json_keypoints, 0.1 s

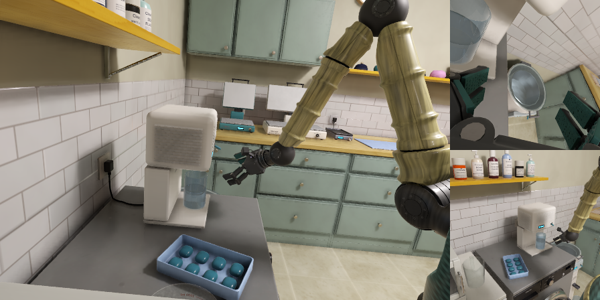R 434 -723 137, 44 -74 -51, -60 -67 44, 112. Camera 843 175 489, -37 -89 -27, -93 35 10
{"arm": {"points": [381.0, -634.5, 198.3, 473.9, -678.8, 108.0, 394.2, -766.8, 165.5]}}

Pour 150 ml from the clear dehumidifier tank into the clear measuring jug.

{"arm": {"points": [380.1, -622.0, 183.8, 486.9, -650.4, 103.0, 411.1, -749.7, 145.4]}}
